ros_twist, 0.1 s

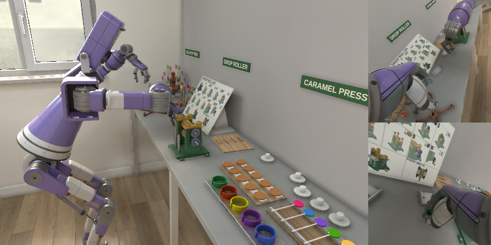R 548 -5 60, 0 0 -100, 84 -54 0, 13, tips 16 32 124, 24 59 125, 6 62 126, -10 42 57. L 422 347 251, 0 1 -100, -77 64 0, 46, tips 15 -16 125, 24 -77 125, 6 -78 125, -10 -40 66. Base. Camera 112 -1348 592, 32 88 -35, 94 -34 1

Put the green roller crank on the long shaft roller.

right_twist: {linear: {x: 0.002, y: -0.004, z: 0.252}, angular: {x: 0.00, y: 0.00, z: 0.00}}
right_gripper: {position: 0.000}
right_thumb: {thumb_x: 0.000, thumb_y: 0.000, thumb_z: 0.000}
right_index: {index_x: 0.000, index_y: 0.000, index_z: 0.000}
right_middle: {middle_x: 0.000, middle_y: 0.000, middle_z: 0.000}
right_ring: {ring_x: 0.000, ring_y: 0.000, ring_z: 0.000}
left_twist: {linear: {x: 0.000, y: 0.000, z: 0.000}, angular: {x: 0.00, y: 0.00, z: 0.00}}
left_gripper: {position: 0.046}
left_thumb: {thumb_x: 0.000, thumb_y: 0.000, thumb_z: 0.000}
left_index: {index_x: 0.000, index_y: 0.000, index_z: 0.000}
left_middle: {middle_x: 0.000, middle_y: 0.000, middle_z: 0.000}
left_ring: {ring_x: 0.000, ring_y: 0.000, ring_z: 0.000}
cmd_vel: {linear: {x: 0.000, y: 0.000}, angular: {z: 0.00}}
